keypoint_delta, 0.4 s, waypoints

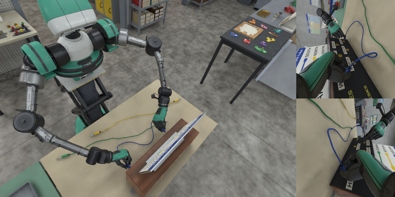R -28 933 273, 50 77 -40, 62 0 78, 3, tips 16 33 125, 16 59 126, 6 45 65, -10 43 58, -22 41 52. L 165 868 466, 44 78 -45, 70 2 72, 3, tips 16 -33 125, 16 -58 126, 6 -45 65, -10 -42 57, -22 -41 52. Base. Camera 991, 7 78 62, 100 -9 0

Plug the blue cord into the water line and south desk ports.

R500500499498500497504501505t500496500i500503500m500500500r500500499l500500500 L500500500504500503497500496t500503500i500496500m500500500r500500500l500500499
